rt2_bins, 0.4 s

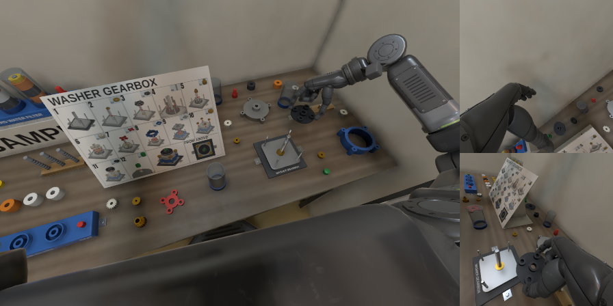R 408 -337 145, -25 25 -94, 69 73 0, 49, tips 15 4 124, 15 91 126, 6 45 65, -10 42 57, -21 41 53. L 568 24 529, 0 0 -100, -100 0 0, 96, tips 15 12 123, 21 -106 124, 4 -106 125, -13 -107 122, -28 -104 102. Base. Head -12 59. Camera 72 -17 564, 48 -10 -87, -21 -98 0

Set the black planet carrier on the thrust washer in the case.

0 98 161 136 128 128 224 165 128 128 128 128 128 128 128 128 128 128 128 128 128 128 128 128 128 128 128 128 128 0 128 128 128 128 128 128 128 128 128 128 128 128 128 128 128 128 128 128 128 128
